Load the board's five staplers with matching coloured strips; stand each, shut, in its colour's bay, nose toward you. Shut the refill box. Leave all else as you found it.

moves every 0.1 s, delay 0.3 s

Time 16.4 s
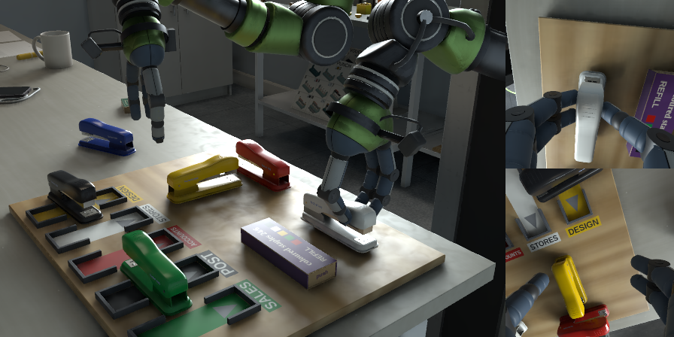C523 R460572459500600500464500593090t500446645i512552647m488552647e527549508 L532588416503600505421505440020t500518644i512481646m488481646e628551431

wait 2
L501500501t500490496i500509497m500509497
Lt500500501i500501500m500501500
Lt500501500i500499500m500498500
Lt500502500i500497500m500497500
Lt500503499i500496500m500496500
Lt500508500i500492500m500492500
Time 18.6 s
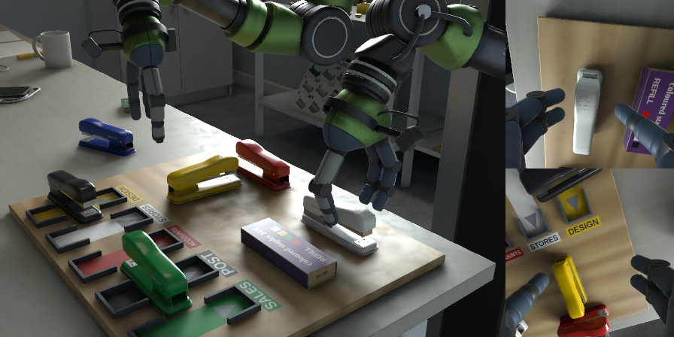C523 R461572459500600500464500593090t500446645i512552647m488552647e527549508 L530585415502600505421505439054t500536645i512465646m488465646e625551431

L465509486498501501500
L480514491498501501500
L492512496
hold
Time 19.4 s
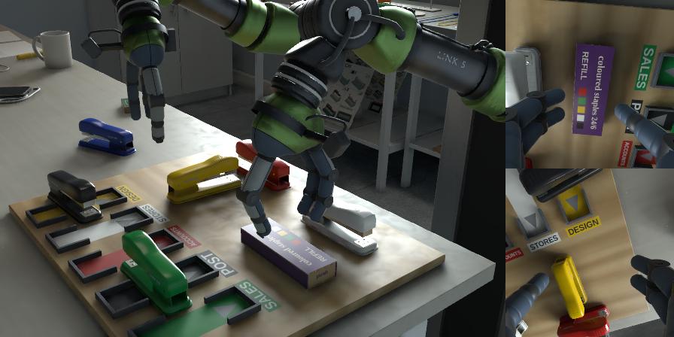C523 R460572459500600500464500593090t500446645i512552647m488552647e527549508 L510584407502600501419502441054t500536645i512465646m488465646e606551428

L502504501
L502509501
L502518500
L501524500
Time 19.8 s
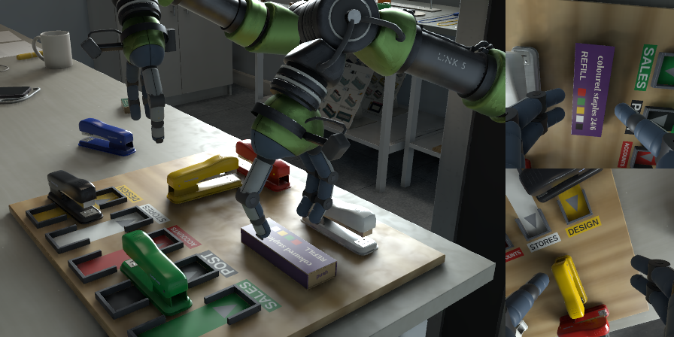C523 R460572459500600500464500593090t500446645i512552647m488552647e527549508 L510585407501600501419502441054t500536645i512465646m488465646e606551428

L501524500
L501519500
L501511500
L501505500
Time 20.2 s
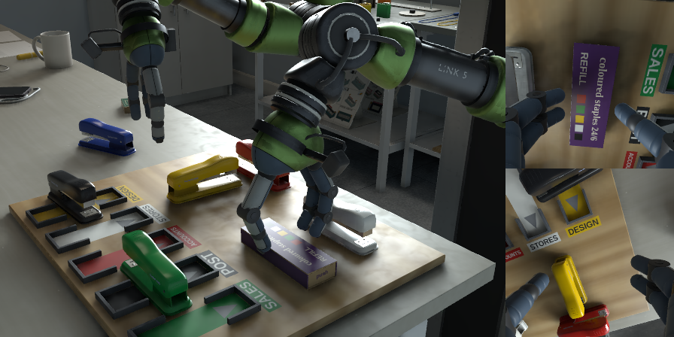C523 R460572459500600500464500593090t500446645i512552647m488552647e527549508 L510591407502600501419502441054t500536645i512465646m488465646e607552429

hold
L501500500
hold
hold
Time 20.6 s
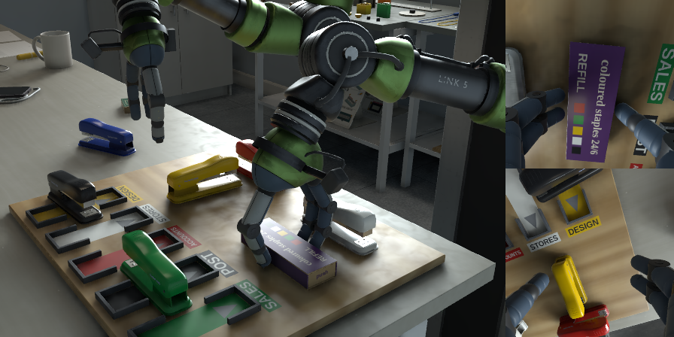C523 R460572459500600500464500593090t500446645i512552647m488552647e527549508 L510595407501600501419502441054t500536645i512465646m488465646e608552429

Lt500496500i500505500m500505500
hold
Lt500496500m500505500
Lt500496501i500505500m500505500
Lt500496501i500504500m500505500
Lt500501500i500504500m500501500
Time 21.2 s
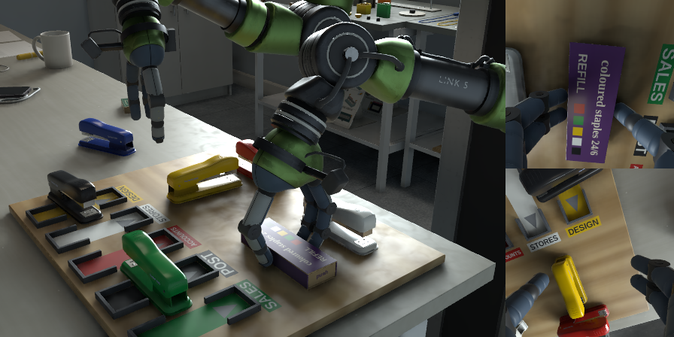C523 R460572459500600500464500593090t500446645i512552647m488552647e527549508 L510595407501600501419502441047t500533645i512469646m488469646e608552429

Lt500498500i500501500m500502500
Lt500493498i500504499m500505499
Lt500488497i500506498m500508498
Li500507498m500508498
R501499503500500503500 Lt500489498i500508499m500509498
R502499508500499507500
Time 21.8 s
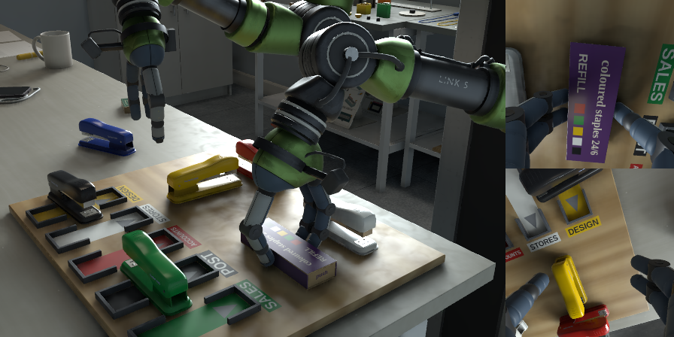C523 R460572459500600500464500593090t500446645i512552647m488552647e527549508 L510595407501600501419502441043t500532645i512471646m488471647e608552429

R504499515499498515500 L501496501500499500500i500509498
R508500522498497525500 L500490501
R515500524497496535500 L493483505500492500500
R524500521496495541500 L483476510500482501500
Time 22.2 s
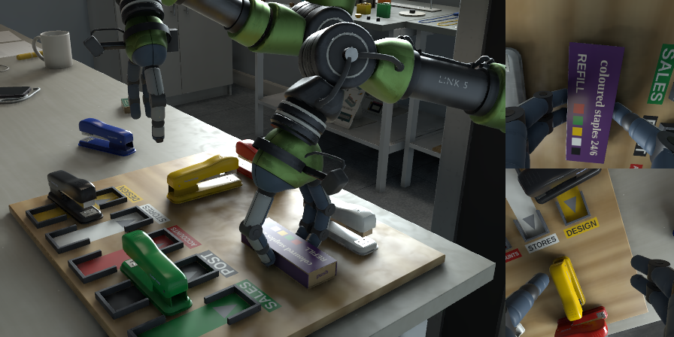C523 R460572461496600500463499593090t500446645i512552647m488552647e528549509 L510595407501600501419502441041t500530645i512472647m488472647e608552429

R533499512495494544500 L472472517500470501500
R541499501495494545500 L463471521501462501500
R545499491495495543500 L460473523501459501500
R547499484495496539500 L462476522501460501500
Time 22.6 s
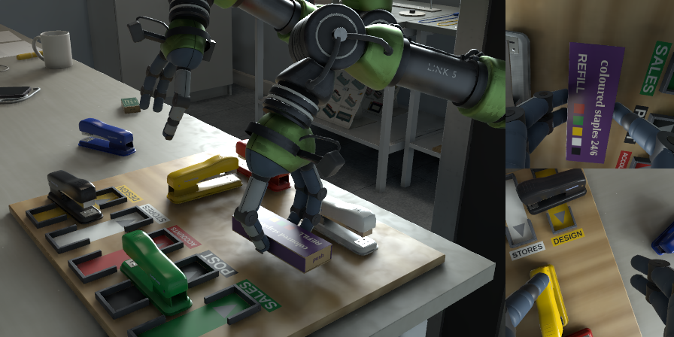C523 R465572467459591495462488592090t500446645i512553647m488552647e549552518 L507590409501600502427502432041t500530645i512472646m488472647e605551428

R546499480494496535500 L465478521500463501500
R543500478494495529500 L465478520500464501500
R538499477494495524500 L464478521500463501500
R534499476495495520500 L469480518500468501500
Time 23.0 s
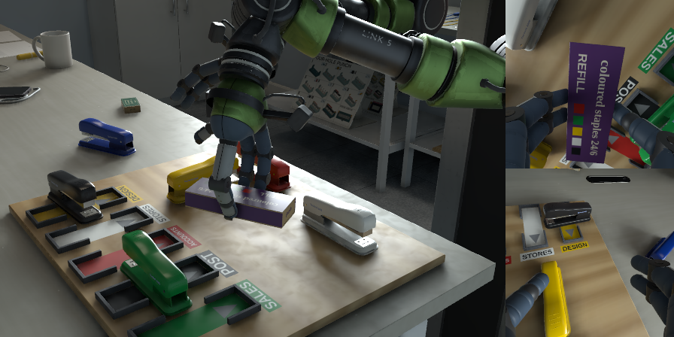C523 R478572464422562488466475591090t500446645i512553647m488553647e577544542 L494581416499600503464502407041t500530645i512472646m488472647e586548430

R533499475495496518500 L477485513500475501500
R536500472495496518500 L487490507500485501500
R541499467495497520500
R540498464494497521500
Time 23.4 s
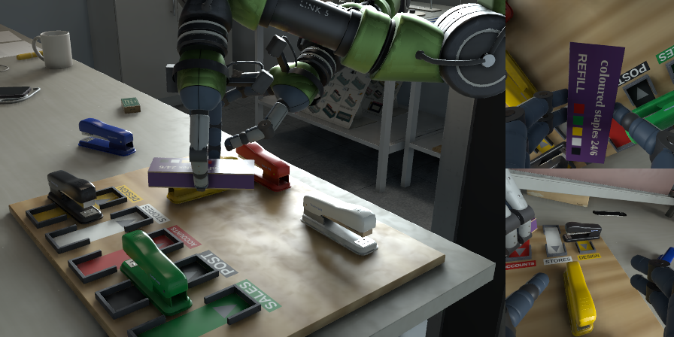C523 R488572458410541483469471591090t500446645i512553647m488553647e567538563 L483575422497600502499502400041t500530645i512472646m488472647e569540433

R530497462494497520500 L501499500
R515498467495498516500
R500498478497499510500
R492499489
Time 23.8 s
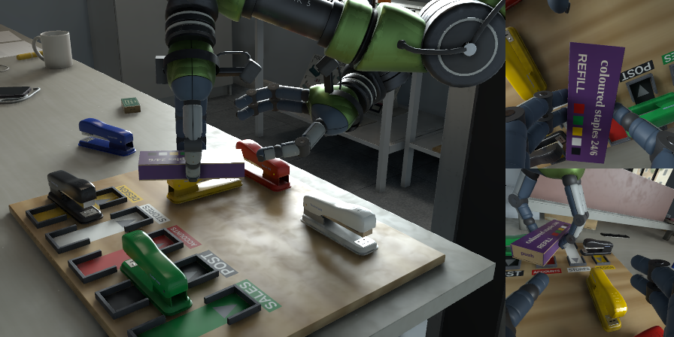C523 R502572447404516477473469591090t500446645i512553647m488553647e547541562 L480573424496600501513502401041t500530645i512472646m488472647e564537434

hold
hold
hold
hold
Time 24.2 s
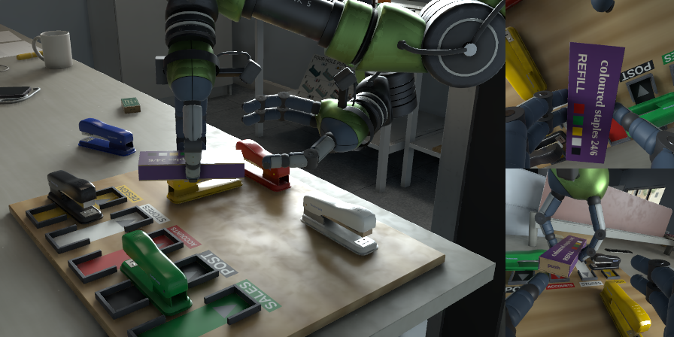C523 R502571439403505475475469592090t500446645i512553647m488553647e545545554 L480573424496600501512502401041t500530645i512472646m488472647e564537434

R496500499500500502500
R492500499500500504500
R488501498
R488500498499500503500
R488500498
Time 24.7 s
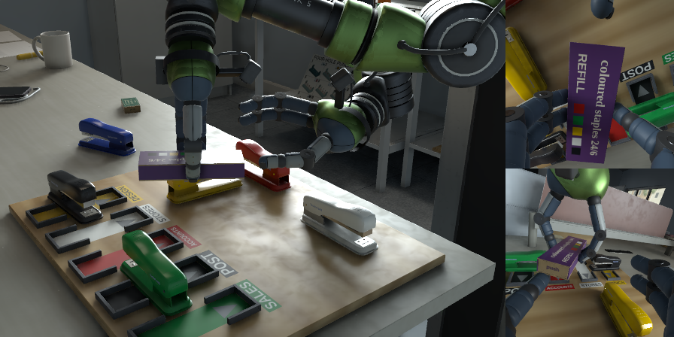C523 R501571439403504475475469592090t500446645i512553647m488553647e546545553 L480573424496600501512502401041t500530645i512472646m488472647e564537434

R489499499
R487499498
R485498498
R485499498
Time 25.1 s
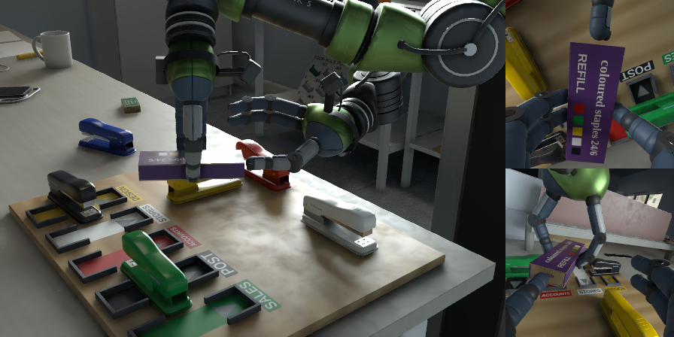C523 R497571439403501475476469592090t500446645i512553647m488553647e549545552 L480573424496600501512502401041t500530645i512472646m488472647e564537434

R487499499
R492499499
hold
R505499500
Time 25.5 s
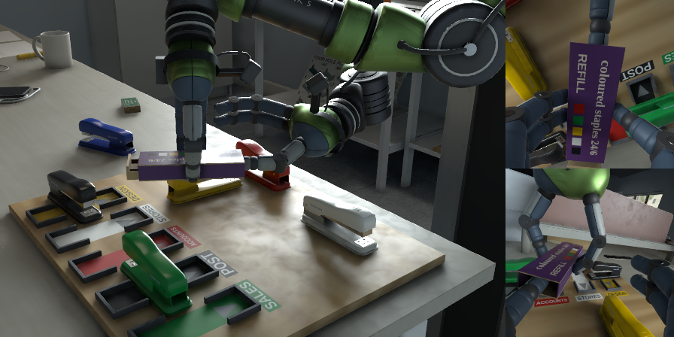C523 R492571438403500475476469592090t500446645i512553647m488553647e552546551 L480573424496600501512502401041t500530645i512472646m488472647e564537434

R514500501
R526500503
R535501504
R534501504
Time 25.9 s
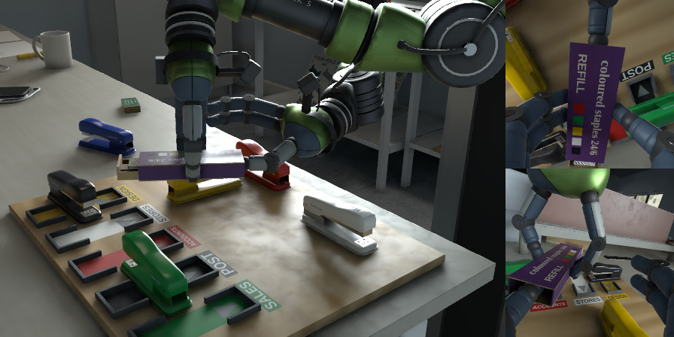C523 R490571438403500475476469592090t500446645i512553647m488553647e553546551 L480573424496600501512502401041t500530645i512472646m488472647e564537434

R527500503
R517500502
hold
hold
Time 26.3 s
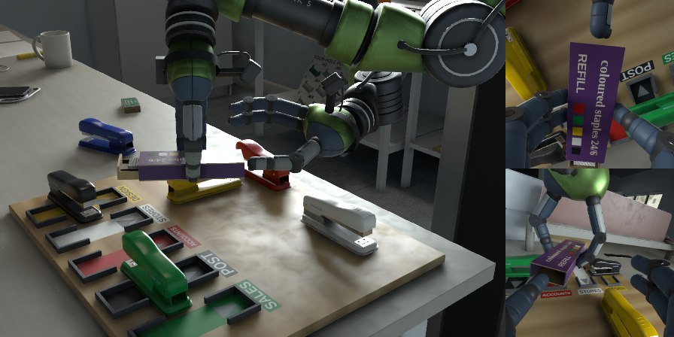C523 R498571439403500475476469592090t500446645i512553647m488553647e547545553 L480573424496600501512502401041t500530645i512472646m488472647e564537434

hold
hold
R507500501t500509500i500492500m500492500 L505502497500505500500
R511500502501500498500t500513500i500488500m500488500 L510507492500511500500
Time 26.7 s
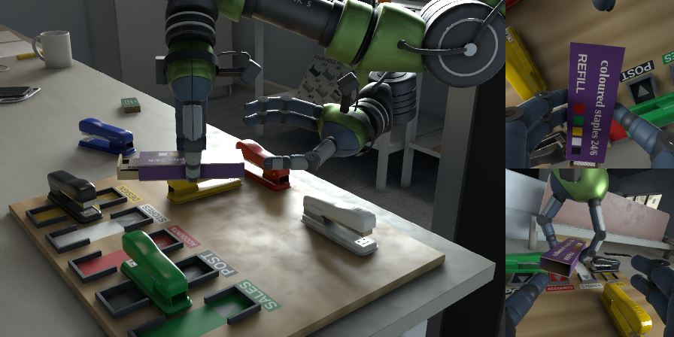C523 R503571440403500475476469592090t500446645i512553647m488553647e544545553 L480573424496600501512502401041t500530645i512472646m488472647e564537434

R508501506504498489500t500513500i500488500m500488500 L520514483500522499500
R499501510506497479500t500501500i500499500m500499500 L528521475500531499500
R490500510507497475500t500505500i500496500m500496500 L535526469500539498500
R484499507507497475500 L538529466499543498500
R481499504507497477500t500503500i500498500m500498500 L539529466499544499500
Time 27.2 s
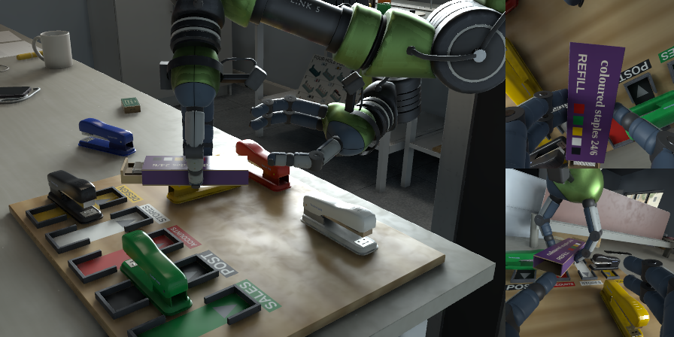C523 R505572440403504475475469592069t500457645i512543647m488543647e543545553 L482575422497600502502502400041t500530645i512472646m488472647e568540433

R478499502506497477500t500507499i500494499m500494499 L536527468498542499500
R477499499507497475500t500502500i500499500m500499500 L528521475499533500500
R476499496508496473500t500506500i500495500m500495500 L519514483499522500500
R475499492509495469500t500498500i500499500m500499500 L512509490499514500500
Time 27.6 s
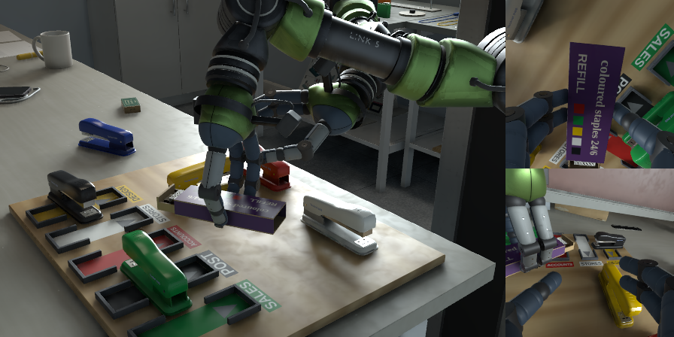C523 R500573443409533474463469588063t500460645i512540647m488540647e551542559 L494585411501600503456503410041t500530645i512472646m488472647e585547428

R474500487511493465500t500498500 L507504495
R474500481513493461500
R475500475515493458500
R478500471516494458500 L501500500
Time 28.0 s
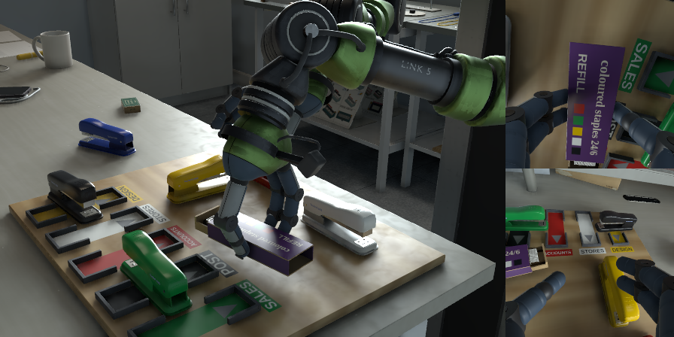C523 R492574443424561476453474584055t500465645i512536646m488536646e562546549 L502590404502600501431502428041t500530645i512472646m488472647e597550427

R482500468517494459500
R487499468516494464500
R492498473513495472500
R496498481509497481500
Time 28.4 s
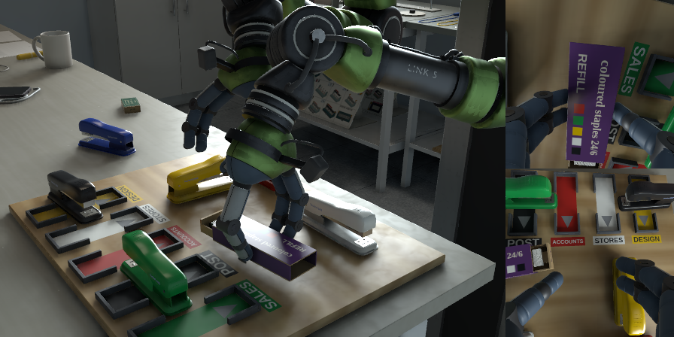C523 R485575437455588482439485578057t500462645i512536646m488536646e549552519 L502591404502600501429502430041t500530645i512472646m488472647e598550427

R499499490505499489500
hold
hold
hold
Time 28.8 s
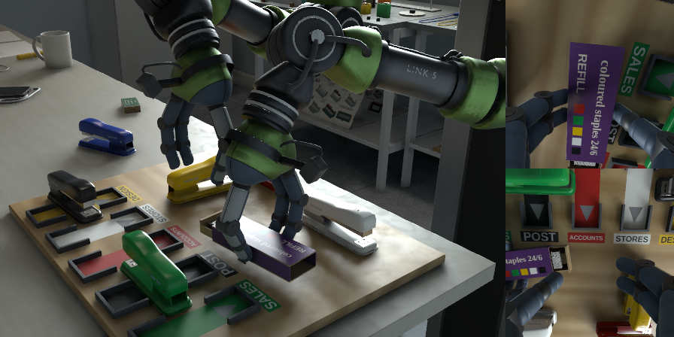C523 R481576427493600497431498572057t500462645i512536646m488536646e529548499 L502591404502600501429502430041t500530645i512472646m488472647e598551427

hold
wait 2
R500500500
hold
hold
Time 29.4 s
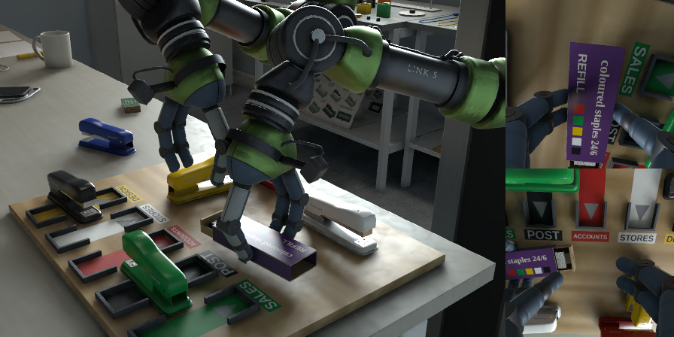C523 R481576425500600500430500572057t500462645i512536646m488536646e527547496 L502591404502600501429502430041t500530645i512472646m488472647e598551427

hold
L500502501
L500506501
L500509501
L500510501
L500509501
L500507501
